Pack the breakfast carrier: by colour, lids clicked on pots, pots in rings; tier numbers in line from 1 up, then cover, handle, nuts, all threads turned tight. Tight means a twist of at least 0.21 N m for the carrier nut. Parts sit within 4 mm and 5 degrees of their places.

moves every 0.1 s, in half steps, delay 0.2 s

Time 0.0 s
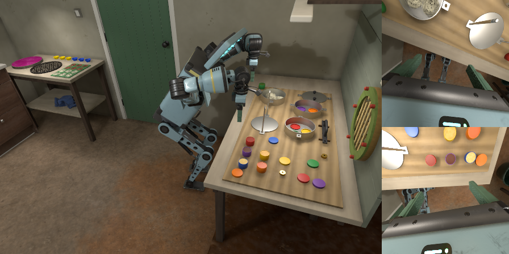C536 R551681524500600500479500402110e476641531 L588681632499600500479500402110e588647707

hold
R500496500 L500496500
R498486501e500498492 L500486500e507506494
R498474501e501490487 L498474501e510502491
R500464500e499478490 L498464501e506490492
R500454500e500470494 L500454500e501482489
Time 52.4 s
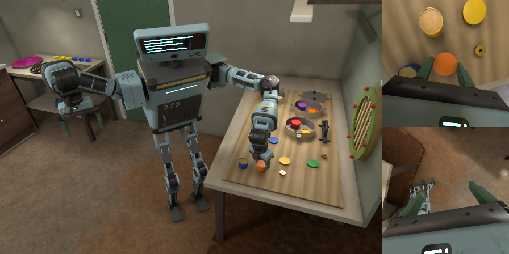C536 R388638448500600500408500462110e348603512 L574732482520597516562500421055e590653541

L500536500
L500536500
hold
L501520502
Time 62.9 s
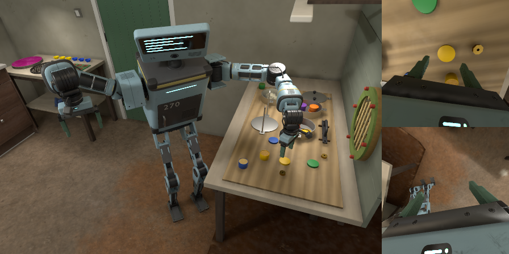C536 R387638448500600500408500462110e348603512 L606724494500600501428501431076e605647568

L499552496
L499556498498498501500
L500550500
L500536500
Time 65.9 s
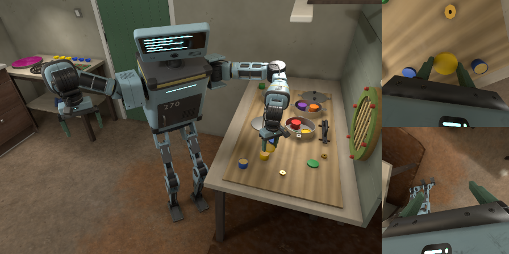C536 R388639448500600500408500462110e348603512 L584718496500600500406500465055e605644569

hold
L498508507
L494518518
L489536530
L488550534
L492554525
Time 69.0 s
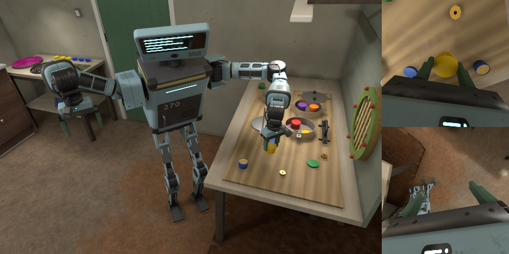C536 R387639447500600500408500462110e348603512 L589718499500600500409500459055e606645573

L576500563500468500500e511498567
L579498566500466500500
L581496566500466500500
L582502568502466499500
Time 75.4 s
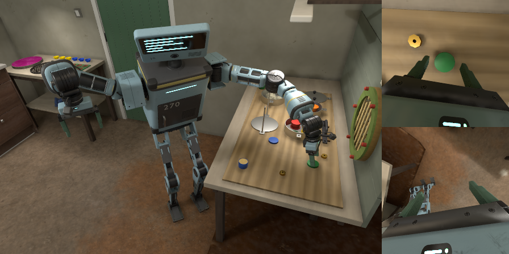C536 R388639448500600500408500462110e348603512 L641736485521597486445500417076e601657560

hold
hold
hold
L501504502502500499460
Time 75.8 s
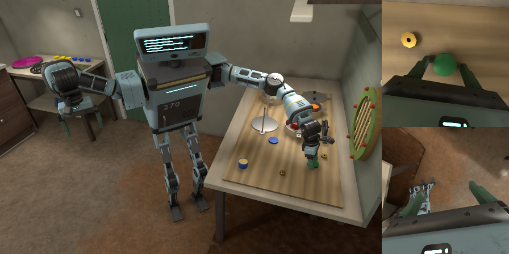C536 R387638448500600500408500462110e348603512 L641739485521597486445500417076e601658560

L501502502502500499460
L503502503502500499460
L503504503500500500460
L502504501500500500490
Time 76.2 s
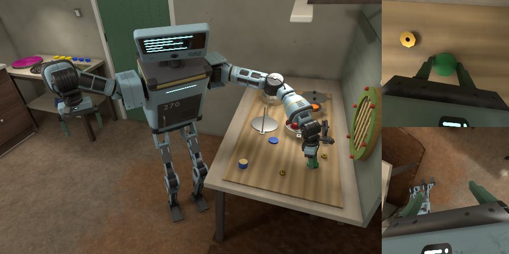C536 R387639448500600500408500462110e348603512 L641739485521597486445500417055e601658559

L502502501502500499490
L501496502502500499490
L501484502
L502468506500498500500e507474513
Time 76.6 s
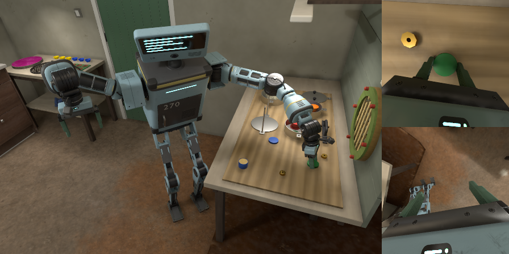C536 R387639448500600500408500462110e348603512 L641739486521597486444500417055e601658560

L500458515500494500500
L497458538500486500500
L496460565500476500500
L497464585500468500500
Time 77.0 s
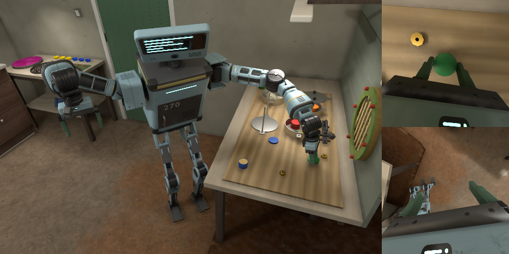C536 R387638447500600500408500462110e348603512 L641731490522597487449501414055e604652565

L496464596500464500500
L494464603500464500500
L494464603500462500500
L494464603500462500500
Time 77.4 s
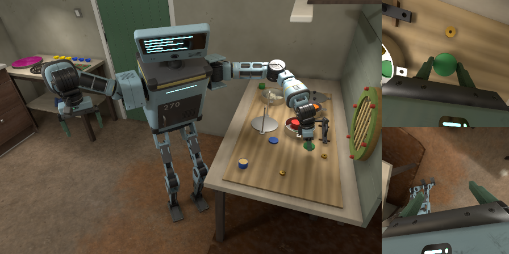C536 R388638448500600500408500462110e348603512 L640723510525597493472500404055e609647586

L494464603500462500500
L494464603502462501500
L496464602502464501500
L494466603500464500500
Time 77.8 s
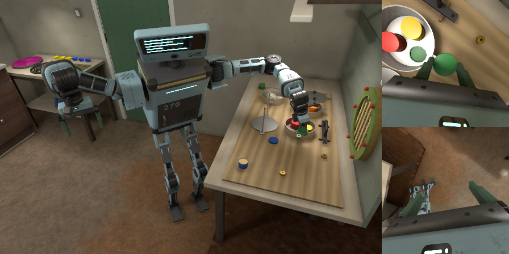C536 R388638448500600500408500462110e348603512 L639716530526596499497500400055e609647602

L494468605500462500500
L492474605502462501500
L492480605502462501500e464530576
L493484607500462500500
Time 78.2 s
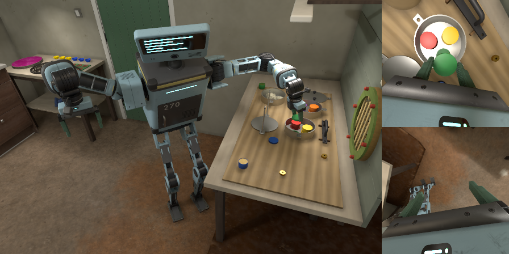C536 R387638448500600500408500462110e348603512 L637708555525597507529500404055e603652626

L492490605500464500500
L491494610502464499500e454528568
L491498608502462501500e451520566
L491500608501462502500e451498565
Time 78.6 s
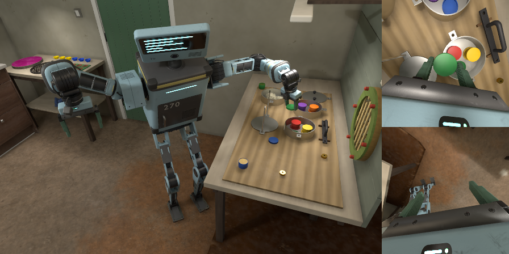C536 R388639448500600500408500462110e348603512 L636705579522596514554500416055e593659642

L493500607500462500500e446478562
L493500607502464499500e447476557
L491500608502464499500e444474554
L491500608500462500500e444474548
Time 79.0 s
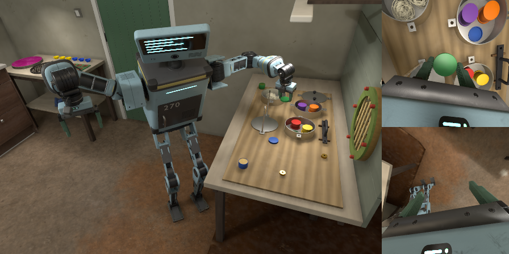C536 R387639448500600500408500462110e348603512 L634705602517597520576500435055e581657655

L491502608500462500500e445486541
L490502606500464500500e444500537
L490506606500464500500e446502533
L490510606502462499500e451504527
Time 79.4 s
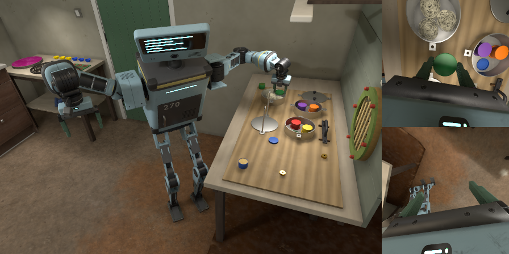C536 R387638448500600500408500462110e348603512 L632705626511597524591500459055e569653665

L490512606502462499500e458504521
L490514606500464500500e459504519
L490516604500464500500e465504515
L490518604500464500500e472506511
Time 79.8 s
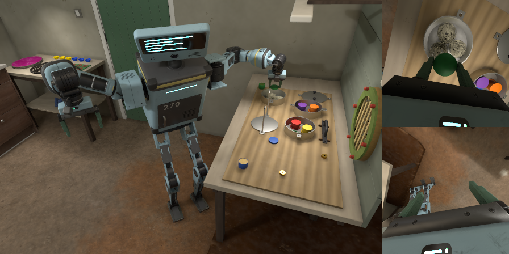C536 R388639448500600500408500462110e348603512 L630708649504597526599500486055e559654670

L490518604500464500500e479508507
L492518603500462500500e483510505
L490518604502462499500e490508503
L491518601502464499500e500504500
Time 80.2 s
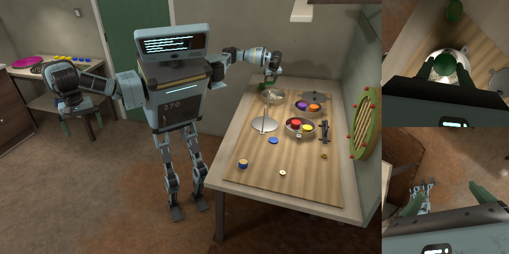C536 R388639448500600500408500462110e348603512 L628712673496597525599500514055e554656672

L491518601500464500500e505504497
L492518597500466500500e517504494
L492516589502468499500e525506492
L493514570502474499500e522508490
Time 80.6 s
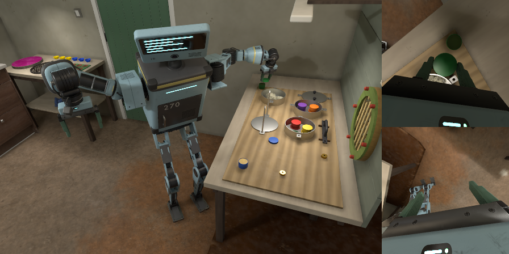C536 R388638448500600500408500462110e348603512 L626716695489597523591500541055e556657671

L498510546500484500500
L500504525500492500500
hold
hold
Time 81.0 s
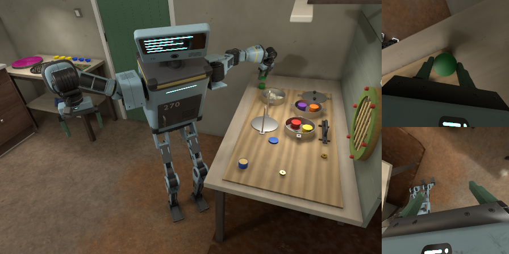C536 R388639448500600500408500462110e348603512 L625718707486597522585500553055e560658669

hold
hold
hold
L500508500
L501520498
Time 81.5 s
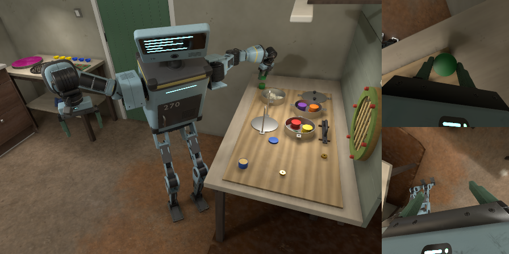C536 R388638448500600500408500462110e348603512 L625718707486597522585500553055e560658669

L503538495499500498500
L503550495
L501546498
L501538498
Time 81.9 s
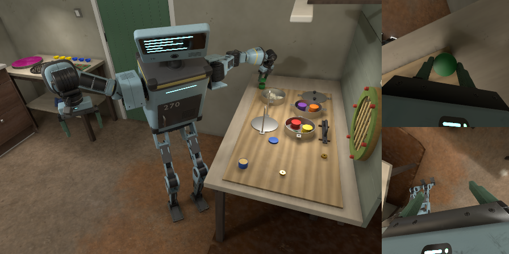C536 R388638448500600500408500462110e348603512 L626725706487597522585499553055e561662669

L502532499
L500528500
L500524500
L500530500
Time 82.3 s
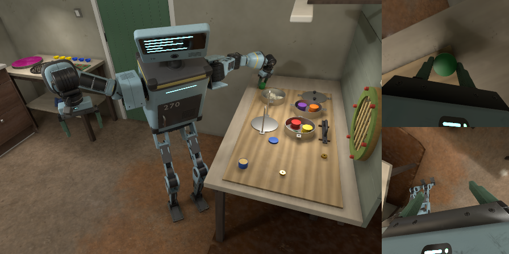C536 R387639447500600500408500462110e348603512 L626731706487597522585499553055e562665668

L500530500
L500522500
L500508500
L500496500e497504503
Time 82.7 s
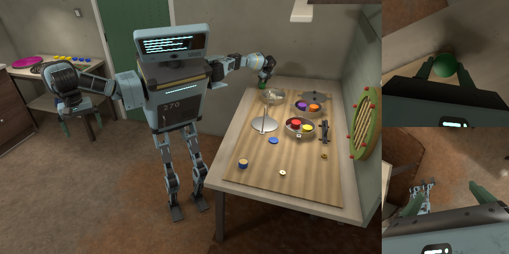C536 R387639447500600500408500462110e348603512 L626733706487597523585499553055e562665667

L500470500e493490506
L500442500e490476509
L495430505
L494434508
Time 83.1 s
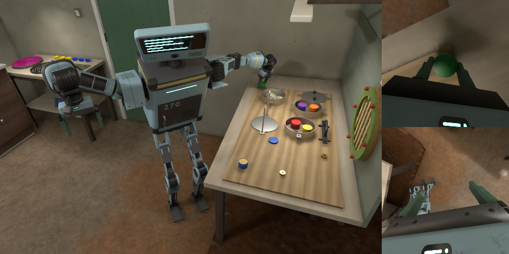C536 R388638448500600500408500462110e348603512 L626727706487597522585499553055e561663668

L496452507
L497472505
L499488502
hold
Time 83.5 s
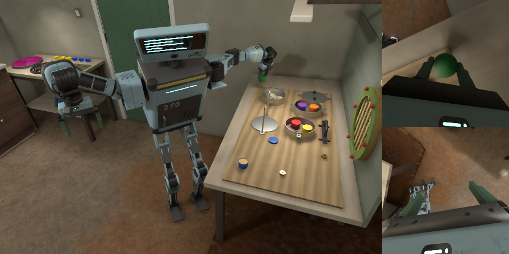C536 R388638448500600500408500462110e348603512 L625716707487597522585499553055e559657670

hold
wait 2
L501496489500502500500
L503494472500506500500
L505490447500512500500
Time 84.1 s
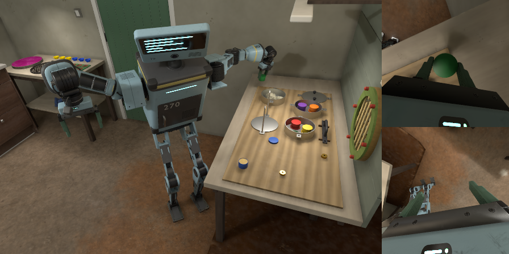C536 R388638448500600500408500462110e348603512 L625716706487597522585499553055e559657670

L508486426500518500500e484500508
L509482409500522500500e483500506
L511480398500524500500e493494504
L510480394500524500500e502490501
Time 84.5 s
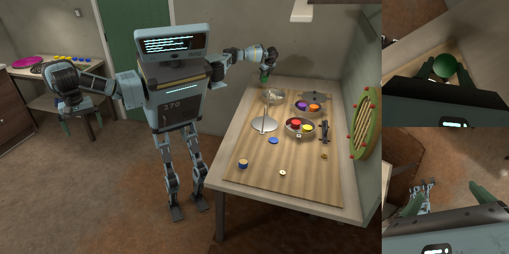C536 R388638448500600500408500462110e348603512 L627713691490597524591499542055e555656672

L512480394498526501500e508472498
L512484394498526501500
L511486392501524502500
L511488392500524500500e532492488
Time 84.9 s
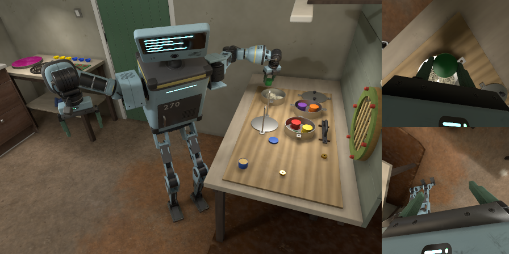C536 R388639448500600500408500462110e348603511 L629709668495597525597499523055e556652672

L511492392500526500500e535500485
L513494391500526500500e544502478
L513496391500524500500e545502476
L511496392498524501500e550500470
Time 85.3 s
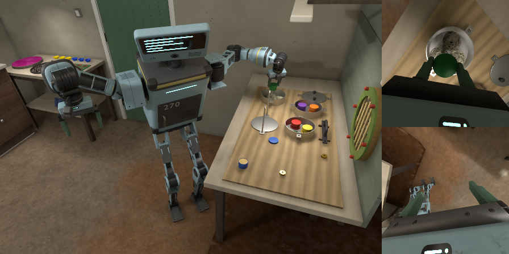C536 R388639448500600500408500462110e348603512 L631707644499597526600500504055e564651668

L511498392498526501500e555500465
L511500392500526500500e558498460
L511502392500524500500e560500453
L511506392500524500500e561502447
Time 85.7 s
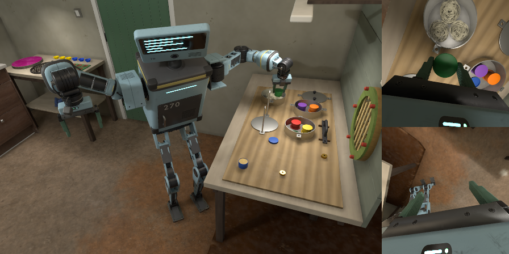C536 R388638448500600500408500462110e348603512 L633707620504597525599500485055e576651660

L511506390500526500500e561500441
L511506392500526500500e557500440
L511508392500524500500e557498432
L511512392500524500500e554500428
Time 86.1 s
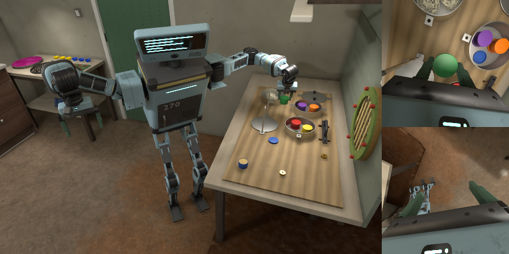C536 R388638448500600500408500462110e348603512 L635709596509597525594500467055e589651648

L511514392500526500500
L511514390498526499500
L509516392498524499500
L510512402500522500500
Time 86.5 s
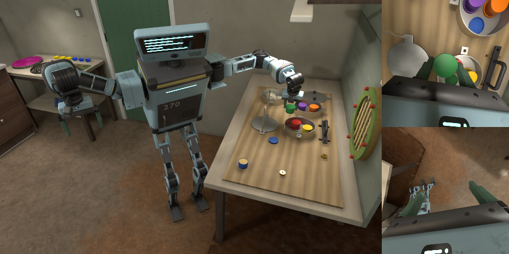C536 R388638448500600500408500462110e348603512 L637712572513597522586500450055e601650631

L508510413500520500500
L506508436500514500500
L504504462500510500500
L502502485
